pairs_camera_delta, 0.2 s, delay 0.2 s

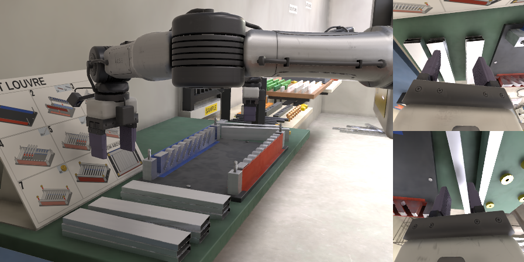R 182 -50 1478, -2 98 22, 9 -22 97, 36. L -172 36 896, -1 97 22, 62 -17 77, 66. Base. Camera 365, 2 -97 -23

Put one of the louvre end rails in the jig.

R: position x=+23 y=+17 z=+10 rotation rx=+0.0 ry=+0.0 rz=-0.1 | L: position x=+1 y=+0 z=+0 | base forward=+0 left=+0 turn_left=+0.0
